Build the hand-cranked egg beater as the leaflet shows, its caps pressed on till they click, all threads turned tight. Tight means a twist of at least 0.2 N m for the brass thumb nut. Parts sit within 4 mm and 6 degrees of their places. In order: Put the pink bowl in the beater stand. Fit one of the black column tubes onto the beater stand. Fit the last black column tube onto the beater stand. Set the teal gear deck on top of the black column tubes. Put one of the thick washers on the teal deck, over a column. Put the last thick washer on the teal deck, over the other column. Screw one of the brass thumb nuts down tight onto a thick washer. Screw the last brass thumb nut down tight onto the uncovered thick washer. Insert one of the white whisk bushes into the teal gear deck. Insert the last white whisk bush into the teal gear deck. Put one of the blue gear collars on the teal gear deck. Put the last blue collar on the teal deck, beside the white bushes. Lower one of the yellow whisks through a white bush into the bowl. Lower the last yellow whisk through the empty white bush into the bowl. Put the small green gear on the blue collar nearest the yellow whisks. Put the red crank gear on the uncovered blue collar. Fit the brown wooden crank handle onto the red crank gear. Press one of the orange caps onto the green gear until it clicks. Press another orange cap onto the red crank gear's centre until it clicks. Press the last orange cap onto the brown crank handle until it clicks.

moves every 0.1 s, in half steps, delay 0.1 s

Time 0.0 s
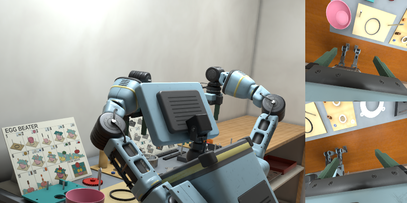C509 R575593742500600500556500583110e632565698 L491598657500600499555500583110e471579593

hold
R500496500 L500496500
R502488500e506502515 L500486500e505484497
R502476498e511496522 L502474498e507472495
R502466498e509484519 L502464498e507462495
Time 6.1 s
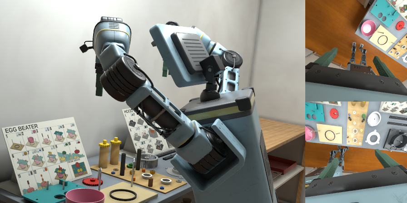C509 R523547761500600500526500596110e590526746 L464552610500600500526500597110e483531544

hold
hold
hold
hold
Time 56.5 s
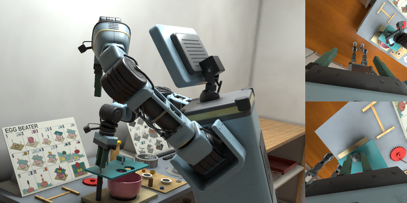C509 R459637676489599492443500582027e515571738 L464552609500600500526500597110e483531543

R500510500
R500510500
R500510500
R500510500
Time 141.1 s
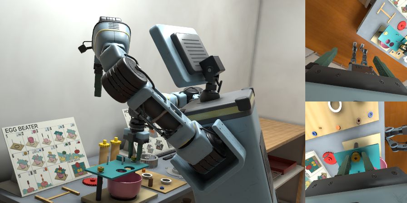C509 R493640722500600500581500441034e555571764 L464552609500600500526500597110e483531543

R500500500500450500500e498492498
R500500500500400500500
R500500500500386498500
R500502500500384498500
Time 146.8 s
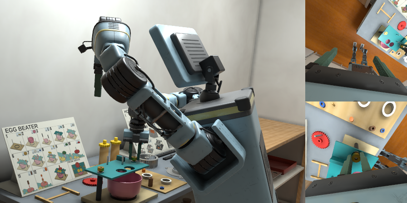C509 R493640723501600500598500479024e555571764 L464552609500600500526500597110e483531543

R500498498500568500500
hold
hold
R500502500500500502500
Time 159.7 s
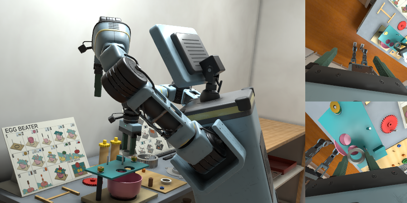C509 R483628695501600500437500578051e535564754 L464552609500600500526500597110e483531543

R480542441500474502500e447510462
R487544466500484502500e467516477
R494538487e485516492
R499524496498498500500
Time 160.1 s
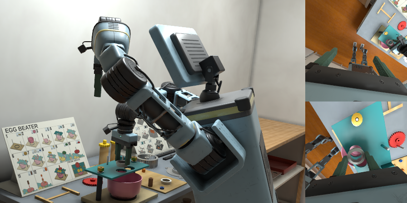C509 R481637688500600501430500571051e526567748 L464552609500600500526500597110e483531543

R502512500
hold
hold
R500500500
hold
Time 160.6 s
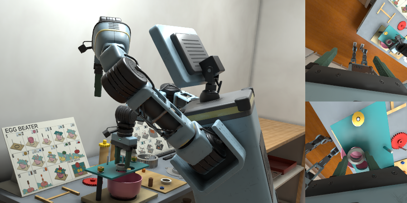C509 R481638689501600500430500571051e526568748 L464552609500600500526500597110e483531543

hold
R500504500
R500506500
R500508500
R500510500
R500510500
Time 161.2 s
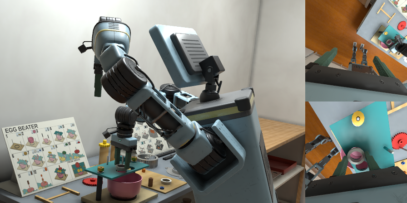C509 R481640689501600500430500571051e526569748 L464552609500600500526500597110e483531543

R500510500
R498510500
R498508500
R500504500
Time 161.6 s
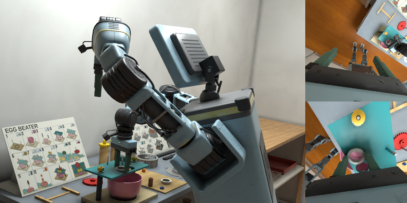C509 R481642688501600500430500571051e526570748 L464552609500600500526500597110e483531543

hold
hold
R500500500500500500510
R500500500500500500509
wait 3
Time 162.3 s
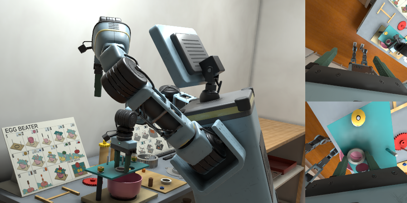C509 R481642688500600500430500571056e526570748 L464552609500600500526500597110e483531543

hold
R500496500
R502474502
R507450509502502500503
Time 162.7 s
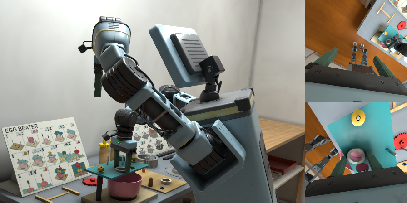C509 R481640689501600500430500571060e526569748 L464552609500600500526500597110e483531543

R521438525502508498500
R538442546503512496500e548470529
R553462568505514495500e565480539
R563488582507518491500e576496547
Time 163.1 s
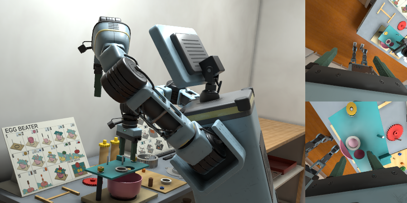C509 R489628698503600503436500576063e537564755 L464552609500600500526500597110e483531543

R567510584505520491500
R567524584505520491500
R565532582507518491500
R564538580505518491500
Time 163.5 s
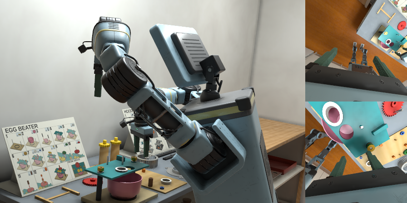C509 R504632716510599506448500585063e555569764 L464552609500600500526500597110e483531543

R562544577505518493500
R562548577505518493500
R560550575505518493500
R560554573505518491500
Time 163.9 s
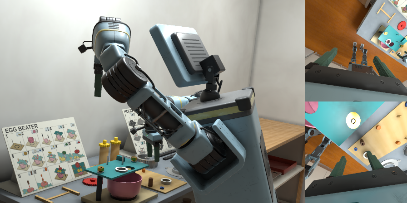C509 R518643733516598507460501592063e574577768 L464552609500600500526500597110e483531543

R557558571503516490500
R555560568503516492500
R548560561503514494500
R539558550503510494500
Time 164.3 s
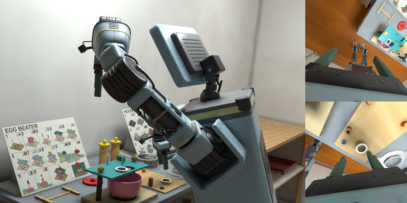C509 R530656747523597506471501596063e588583768 L464552609500600500526500597110e483531543

R526550532503508496500
R512540516
R503524505
R500510500
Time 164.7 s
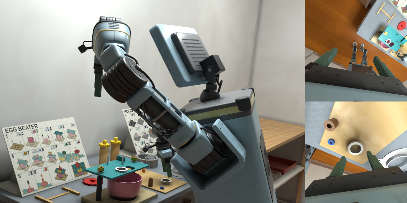C509 R534665752525597506475501597063e589584768 L464552609500600500526500597110e483531543

R498502500500500500500
hold
hold
hold
R500516502
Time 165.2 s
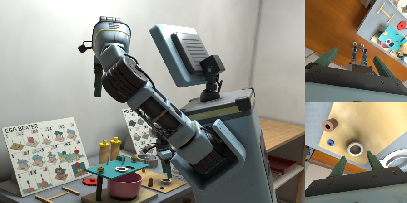C509 R534665752525597506475501597063e589584768 L464552609500600500526500597110e483531543

R500532502
R502530502
R500518502
R500512500
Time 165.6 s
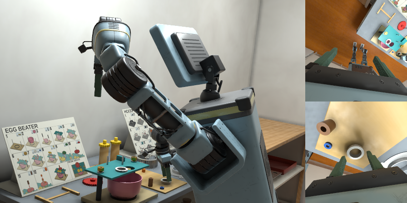C509 R534670752525597506475501597063e587585768 L464552609500600500526500597110e483531543

R500508500
R500504500
hold
R500500500500500500460
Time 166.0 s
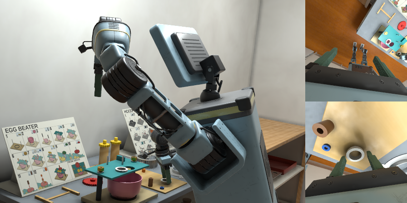C509 R534672752525597506475501597063e586585768 L464552609500600500526500597110e483531543

R500500500500500500460
R500500500500500500460
R500500500500500500490
R500500500500500500490
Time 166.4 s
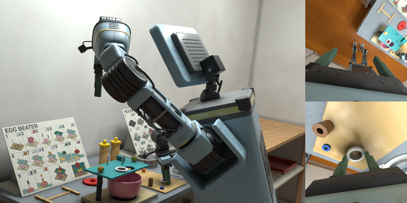C509 R534672752525597506475501597051e586585768 L464552609500600500526500597110e483531543

R500500500500500500490
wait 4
R499474496500498500500
R493446491500494500500
R484428482500488500500
R476422470500480498500
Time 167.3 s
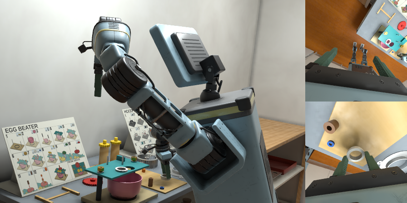C509 R532662750524597507470501595051e588584768 L464552609500600500526500597110e483531543

R465422459500472498500
R457426449500466500500
R455434445500464500500e436470499
R455442445500464500500
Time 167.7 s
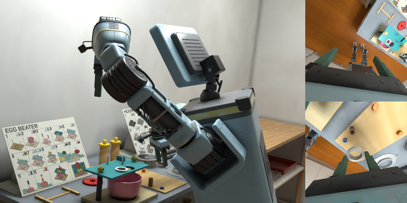C509 R523645740522597513448500585051e578579769 L464552609500600500526500597110e483531543

R453450445500464500500
R453458445500464500500
R453462445500462500500
R453466445500462500500
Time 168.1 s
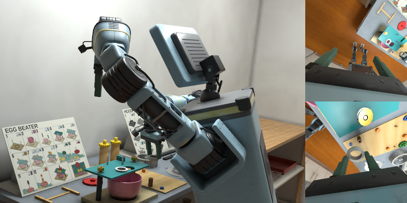C509 R512634726517597520423500564051e562573766 L464552609500600500526500597110e483531543

R453470445500464500500
R453474445500464500500e431472472
R453478445500464500500e434472468
R453484445500464500500e436480467
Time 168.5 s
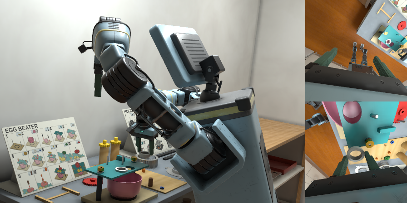C509 R502629716512596524410500544051e546567760 L464552609500600500526500597110e483531543

R453490443498462500500e439482463
R455500445498464500500
R457514449500466502500
R464534457500472500500
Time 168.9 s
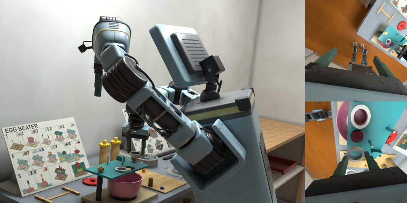C509 R491631703504596526401501515051e533565752 L464552609500600500526500597110e483531543

R478538473500482500500
R491536491
R498524498
R500512500
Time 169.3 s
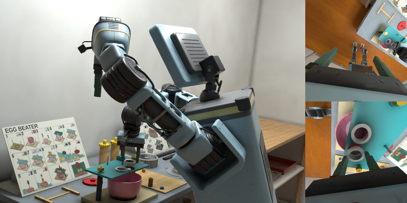C509 R489637701503596526400500510051e528569750 L464552609500600500526500597110e483531543

hold
hold
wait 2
R502502500
R500504500
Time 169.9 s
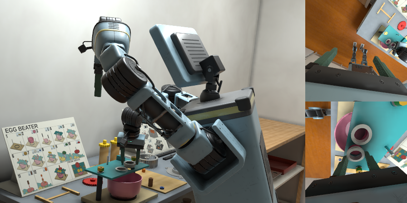C509 R489638701503596526400500510051e528569750 L464552609500600500526500597110e483531543

R500508500
R500510500
R500510498
R500510500
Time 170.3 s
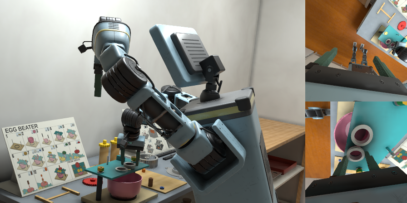C509 R489639701503596526400500510051e527570750 L464552609500600500526500597110e483531543

R500510500
R500510500
R500506500
R500502500
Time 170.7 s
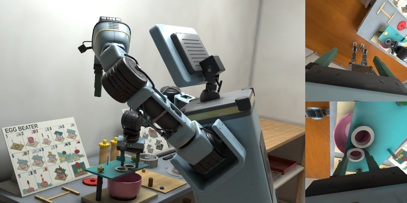C509 R489641701503596526400500510051e527572750 L464552609500600500526500597110e483531543

hold
hold
R500500500500500500510
R500500500500500500509
hold
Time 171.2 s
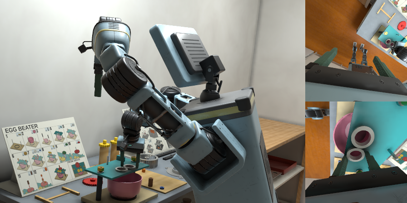C509 R489641701503596526400500510060e527572750 L464552609500600500526500597110e483531543

hold
R500486500
R500462500
R507446507500510500500e515468506
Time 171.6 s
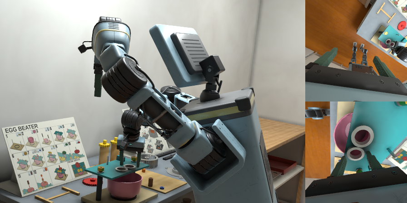C509 R489637701503596526400500510060e528570750 L464552609500600500526500597110e483531543

R522444517498530500500
R535458525496548501470
R542482532496558501500
R543498536496564501500
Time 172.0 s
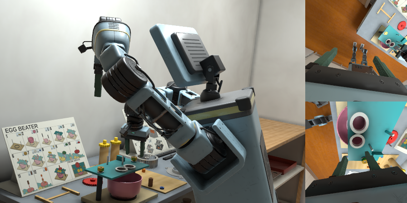C509 R496629706510597522409500541039e536566755 L464552609500600500526500597110e483531543

R544506534496566501500e552506532
R546512535498568502500e554510530
R546516535498566502500e560516531
R544520534498566502500e565516529
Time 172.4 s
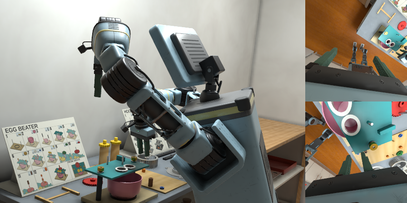C509 R506631713517598512441500581030e549569762 L464552609500600500526500597110e483531543

R544526534498566502500
R542530534497566504500
R542534534499566504500
R542540534499566504500
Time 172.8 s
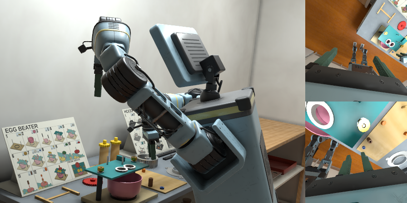C509 R516639721518598501494500600030e565574767 L464552609500600500526500597110e483531543

R542546534500566502500
R539554536499566504500
R539566536501566504500
R536574529502556502500
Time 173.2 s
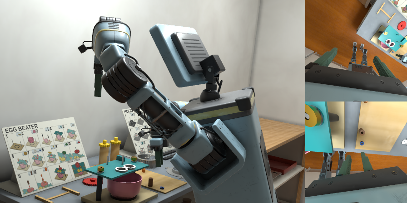C509 R526652729514599493543500590030e582581769 L464552609500600500526500597110e483531543

R525578522502542502500
R516570514500526502500
R507554507500512502500
R502534502
